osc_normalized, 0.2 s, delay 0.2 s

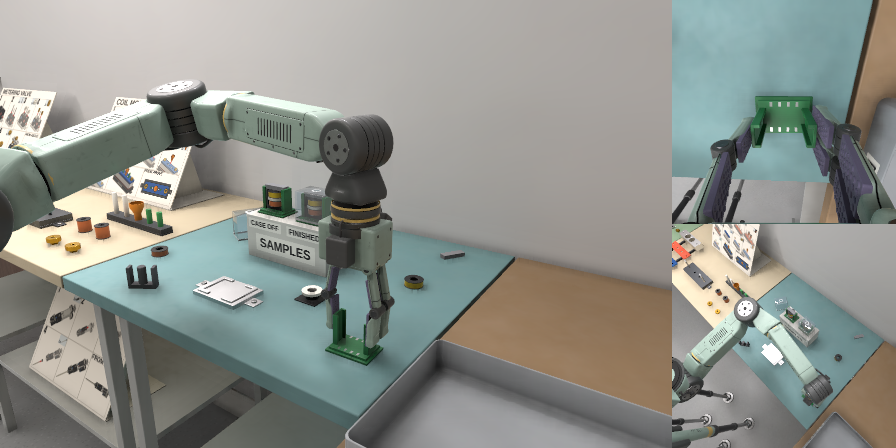R 548 -371 46, 0 0 -100, 5 -100 0, 57. Base. Camera 33 -707 397, 77 55 -32, 58 -81 0

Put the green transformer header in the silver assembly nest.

[0.001, 0.000, 0.038, 0.000, 0.000, 0.000, 0.21, 0.000, 0.000, 0.000]
